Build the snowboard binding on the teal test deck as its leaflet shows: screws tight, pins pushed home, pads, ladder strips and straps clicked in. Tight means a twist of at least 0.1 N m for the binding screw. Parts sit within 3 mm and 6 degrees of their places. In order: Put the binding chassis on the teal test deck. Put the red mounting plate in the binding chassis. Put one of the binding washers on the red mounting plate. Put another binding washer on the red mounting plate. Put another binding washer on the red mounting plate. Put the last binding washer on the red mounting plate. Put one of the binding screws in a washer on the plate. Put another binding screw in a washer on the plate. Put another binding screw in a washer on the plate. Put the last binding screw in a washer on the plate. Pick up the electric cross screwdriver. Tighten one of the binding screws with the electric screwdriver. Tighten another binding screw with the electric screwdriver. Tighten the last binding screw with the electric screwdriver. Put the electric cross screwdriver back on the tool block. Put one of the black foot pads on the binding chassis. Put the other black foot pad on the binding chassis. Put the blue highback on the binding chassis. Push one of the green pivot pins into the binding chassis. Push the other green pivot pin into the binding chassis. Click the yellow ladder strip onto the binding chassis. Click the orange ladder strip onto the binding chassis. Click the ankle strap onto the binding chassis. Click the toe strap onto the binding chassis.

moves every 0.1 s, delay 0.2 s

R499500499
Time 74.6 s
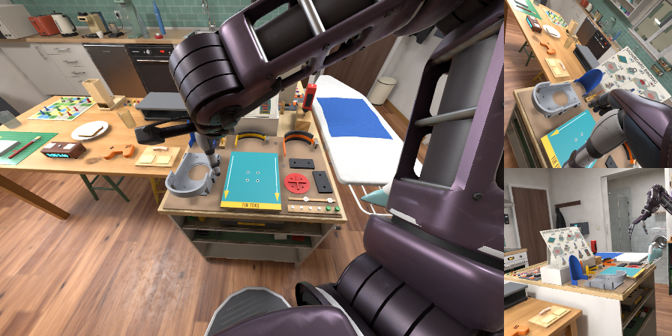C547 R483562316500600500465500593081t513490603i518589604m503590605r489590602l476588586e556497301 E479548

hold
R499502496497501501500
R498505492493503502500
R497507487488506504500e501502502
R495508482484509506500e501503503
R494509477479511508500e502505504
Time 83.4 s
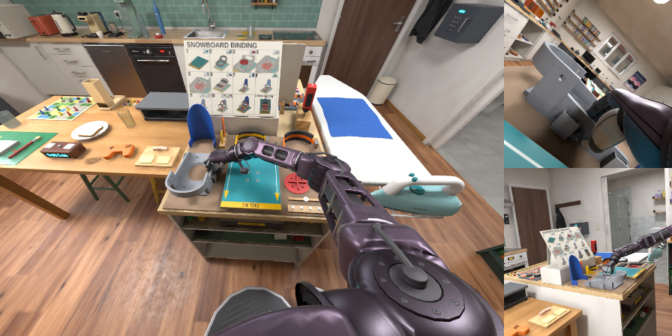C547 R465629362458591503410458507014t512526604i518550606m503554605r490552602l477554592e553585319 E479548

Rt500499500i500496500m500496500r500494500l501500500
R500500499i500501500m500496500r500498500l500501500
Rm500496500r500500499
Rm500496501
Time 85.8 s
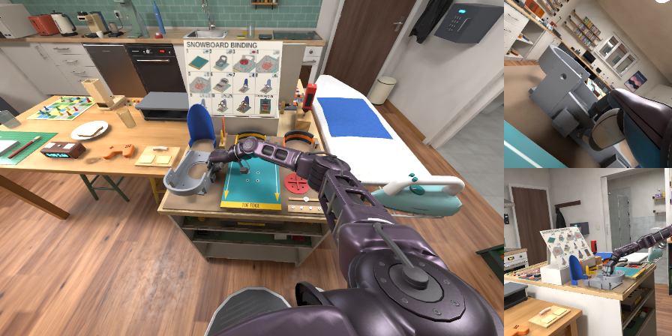C547 R465629362458591503409458507002t514530603i518546605m501545605r490545601l477549591e553585319 E479548

R500481499
R500478498
R500479498500501501500
R500482498
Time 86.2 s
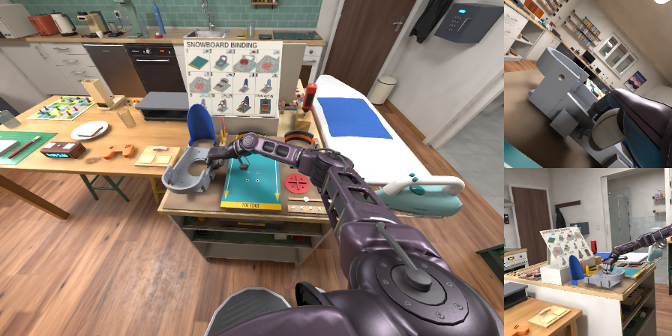C548 R466624362459591503409458507003t514530604i518546605m502545605r490545601l477548591e555583320 E479548

hold
R500496499
hold
Rt503535479r500498499l499499500
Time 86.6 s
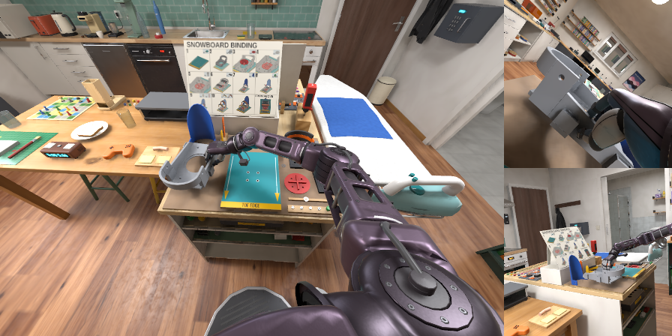C547 R466619362458591504409458508003t514530604i518546605m502545605r490545601l477548591e557579321 E479548

hold
hold
hold
hold
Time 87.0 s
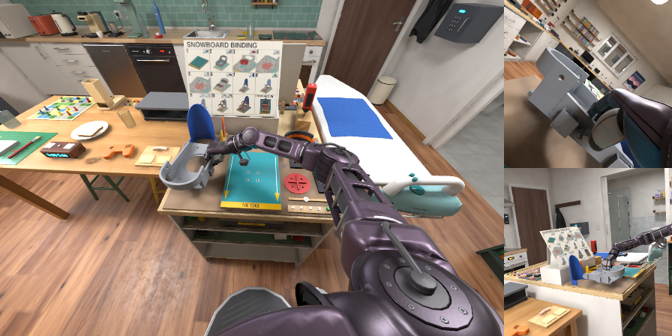C547 R466619362458591503409458508003t513530604i518546605m502545605r489546601l476548591e556579321 E479548

Rl501498500
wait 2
R499497498
R499492498e501493500
R500486498e501486500
R500480498e501481499
R500476498e501479499
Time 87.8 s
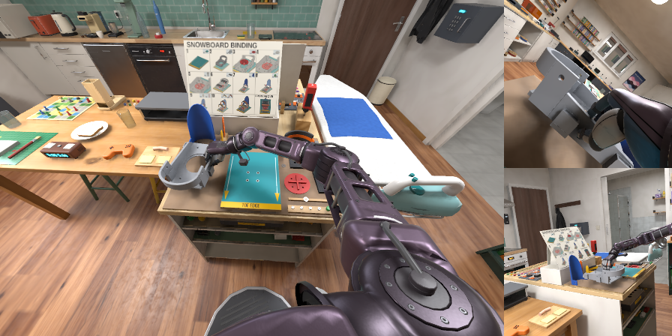C548 R465618362458591503409458508003t513530604i518546605m502545605r489546601l477548592e556579321 E479548

R500471498t502535479i498477487r501498500l500498499e501476500
R500470499e501476500
R499472499e501476500
R499475498e500478500
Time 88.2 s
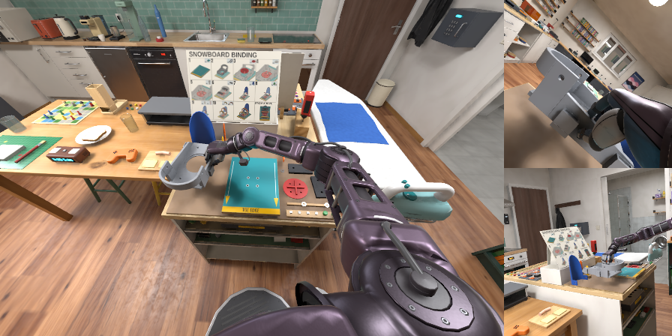C547 R466618362458591503410458508003t513530604i518546605m502545605r489546601l477548592e557578321 E479548

R499476498e501479499
R500476498e501479500
R500477498e501480500
R500478498e500482499
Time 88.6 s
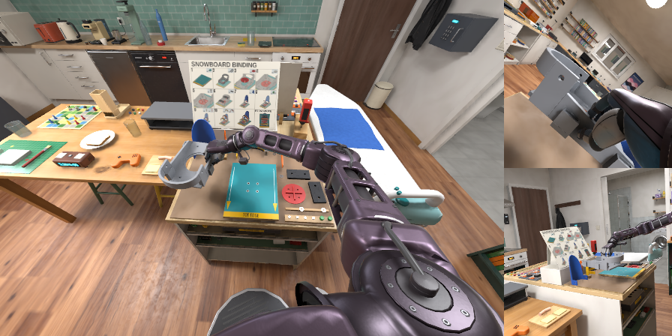C547 R466617362458591503409458508003t513530603i517546605m502545605r490545602l476547591e557578321 E479548

R499477498e500481499
R499477498e500479500
R499478498e500480500
R500478499e501481499
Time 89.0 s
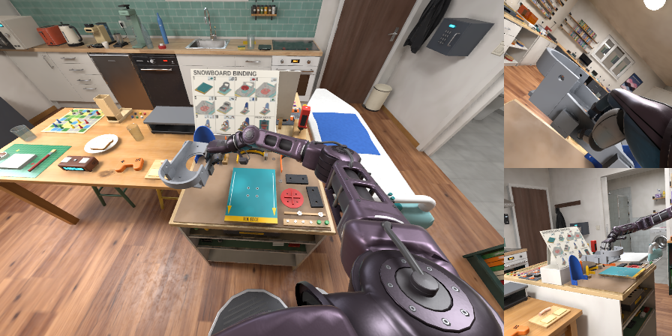C547 R466617362458591503410458508003t513530603i517546605m502545605r490545602l476547591e557578321 E479548

R500479498e500482499
R500482498e500482499
R500487498e499488499
hold
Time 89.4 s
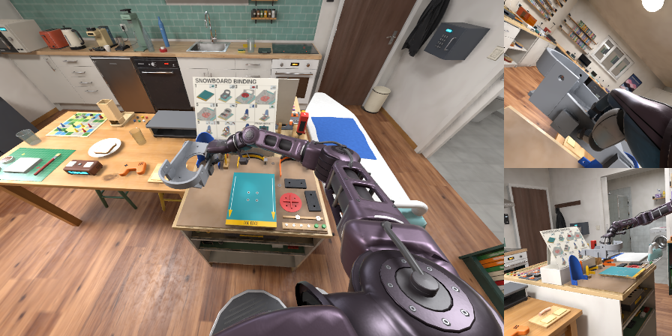C548 R466617362458591503410458508003t513530603i517546605m502545605r490545602l476547591e557578321 E479548

hold
hold
hold
hold
